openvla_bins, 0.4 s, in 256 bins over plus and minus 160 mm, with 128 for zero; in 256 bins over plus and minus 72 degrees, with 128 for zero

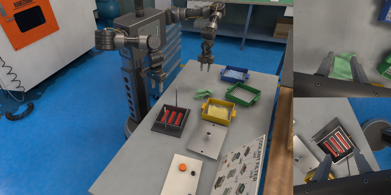R 63 -56 1228, 9 76 64, -68 -43 60, 50. L 445 -211 1581, 9 76 64, 86 26 -43, 40. Base. Camera 1041, -9 -76 -64

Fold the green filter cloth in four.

128 128 128 128 128 128 117 128 128 128 128 128 128 93 128 128 131
